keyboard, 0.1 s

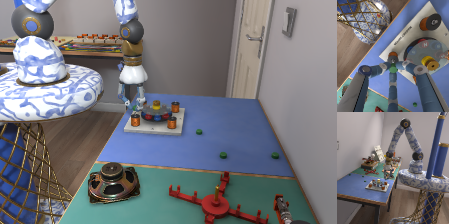R -111 383 839, 0 100 -1, 99 0 11, 15, tips 0 -14 146, 14 8 146, -15 9 146. Base. Camera 471, 1 44 90, 100 -1 0

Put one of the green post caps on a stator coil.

> x15
